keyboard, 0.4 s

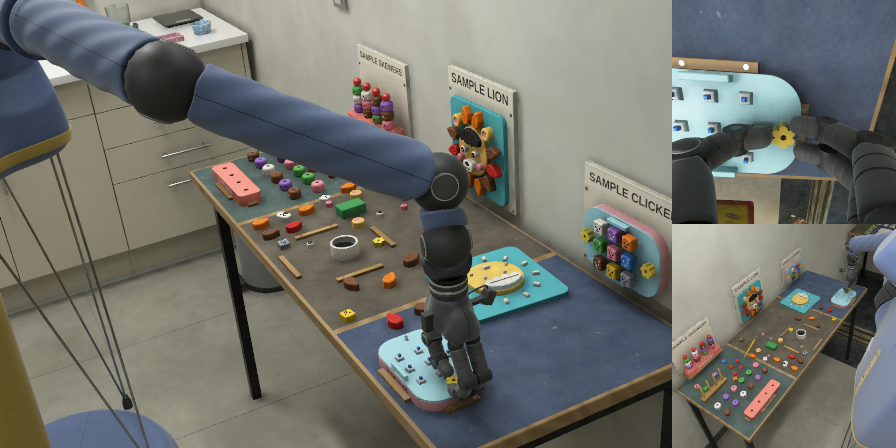R 94 904 1167, 0 100 0, 42 0 -91, 19, tips 0 -24 158, 15 15 161, -15 21 161. Base. Camera 1735, -5 45 89, 99 11 0

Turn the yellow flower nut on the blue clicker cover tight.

> z9 thumb 0 -1 0 index 0 8 -1
